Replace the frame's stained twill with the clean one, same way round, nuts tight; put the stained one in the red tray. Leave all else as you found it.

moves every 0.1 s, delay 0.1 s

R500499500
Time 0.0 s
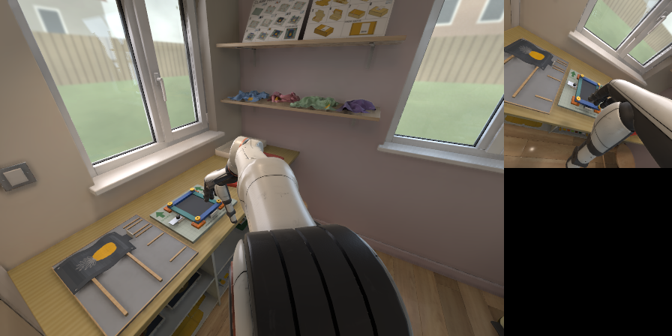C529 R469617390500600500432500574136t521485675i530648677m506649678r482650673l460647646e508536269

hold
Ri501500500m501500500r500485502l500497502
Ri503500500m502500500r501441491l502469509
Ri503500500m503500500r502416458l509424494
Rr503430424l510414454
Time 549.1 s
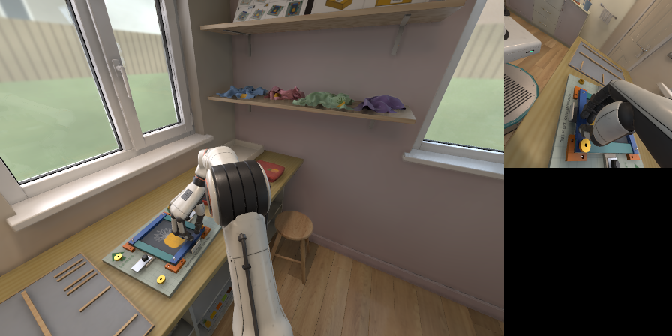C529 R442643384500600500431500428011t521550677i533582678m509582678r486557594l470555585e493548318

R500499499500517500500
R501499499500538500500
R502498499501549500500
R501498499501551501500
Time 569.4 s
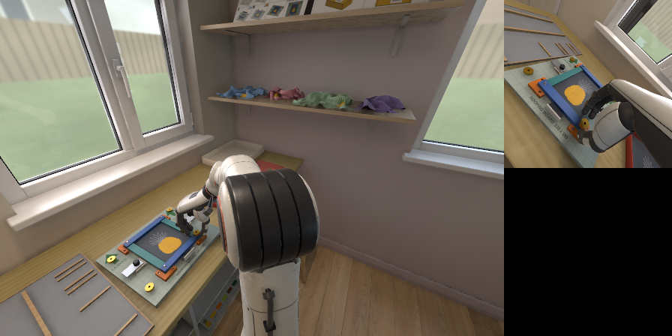C529 R444643386500600502401500515037t521537676i534595678m509596677r486557594l470556584e503537292

R500501500498450500500
R501501500498449499500
R501501500498450499500
R501501500498467499500
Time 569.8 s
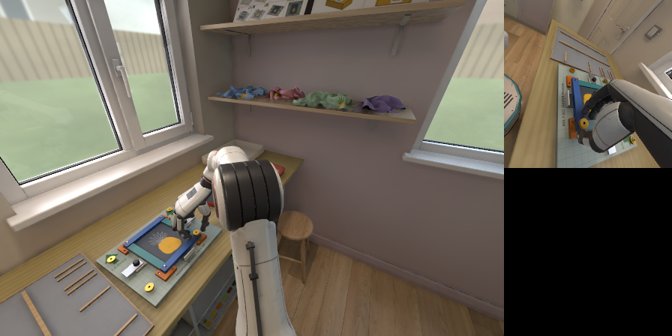C529 R444643386499600502423500436037t521537676i534595678m509596677r486557594l470556584e495546317

R501501500498487499500
hold
hold
hold
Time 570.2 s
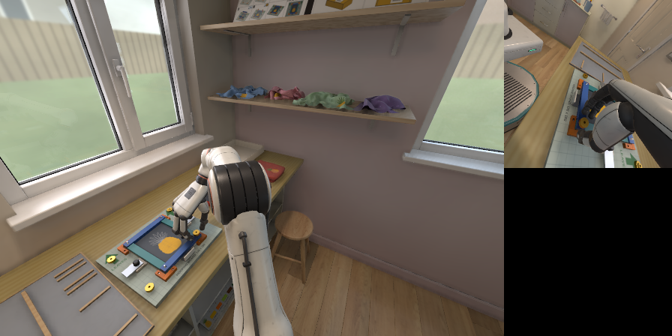C529 R444643386499600500431500427037t521537676i534595678m509596677r486557594l470556584e493549320

hold
hold
R501499498
hold
hold
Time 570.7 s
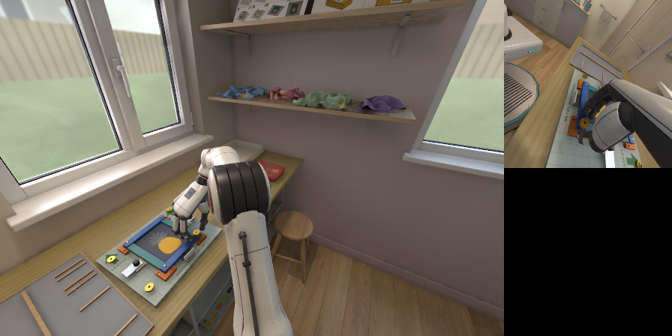C529 R444643386500600500431500428037t521537676i534595678m509596677r486557594l470556584e493549320

Rt500501500m500499500
R501499500t500507500i500494500m500494500
Rt500511500i500490500m500489500
Rt500511500i500489500m500489500
Rt500501500i500501500m499500500
